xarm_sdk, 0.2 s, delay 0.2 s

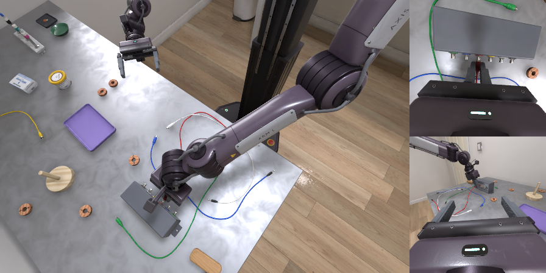R 344 -270 957, 57 82 -9, 82 -57 3, 110. L 576 81 846, 34 -9 -94, 7 -99 12, 10. Base. Camera 538 248 1490, -27 -31 -91, -68 74 -5
right.set_servo_cartesian([343.8, -270.4, 956.5, 160.6, -84.7, 74.8])
right.set_gripper_position(850)
left.set_servo_cartesian([575.8, 80.6, 845.8, 172.8, -19.3, 6.2])
left.set_gripper_position(75)
base.move(0.0, 0.0, 0.0)

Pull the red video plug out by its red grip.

right.set_servo_cartesian([341.0, -270.3, 957.6, 158.3, -84.7, 77.0])
left.set_servo_cartesian([549.6, 79.2, 846.4, 173.0, -18.8, 6.1])
left.set_gripper_position(0)
base.move(-0.5, 0.1, 0.0)
